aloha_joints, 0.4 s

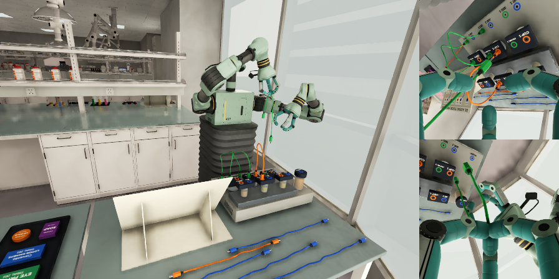R joints 116 12 -60 97 -101 115 155, 354 73 541, 3 41 -91, 8 91 41, 0, tips 0 -7 133, 7 3 133, -5 4 133. L joints 78 47 -47 120 -105 112 125, 395 130 365, -4 -54 -84, 7 84 -54, 40, tips 0 28 133, 25 -14 133, -24 -14 133. Torso joints 416. Base. Camera 1248 -634 658, -87 36 -33, 37 93 4
[1.370, 0.815, -0.829, 2.092, -1.832, 1.963, 2.186, 0.28, 0.000, 0.028, 0.133, 0.025, -0.014, 0.133, -0.024, -0.014, 0.133, 2.026, 0.205, -1.053, 1.692, -1.764, 2.012, 2.711, 0.00, 0.000, -0.007, 0.133, 0.007, 0.003, 0.133, -0.005, 0.004, 0.133, 0.416, 0.000, 0.000, 0.000]

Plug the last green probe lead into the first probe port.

[1.370, 0.814, -0.829, 2.091, -1.833, 1.963, 2.187, 0.28, 0.000, 0.028, 0.133, 0.025, -0.014, 0.132, -0.024, -0.014, 0.133, 2.032, 0.156, -1.063, 1.653, -1.776, 1.993, 2.723, 0.11, 0.000, 0.011, 0.118, -0.016, -0.009, 0.110, 0.016, -0.009, 0.110, 0.416, 0.000, 0.000, 0.000]
